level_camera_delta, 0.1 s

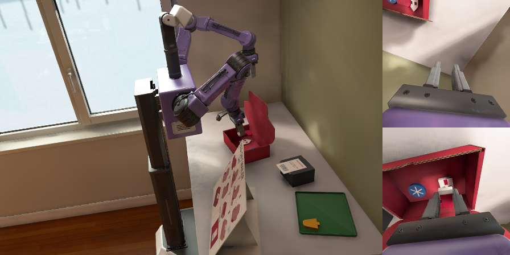R 149 939 1558, 23 97 5, -27 1 96, 32. L 254 708 1795, 6 100 3, -31 -1 95, 30. Base. Camera 1825, -7 49 87, 99 13 0

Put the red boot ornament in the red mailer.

R498547505501498500490 L500500499 B500500500
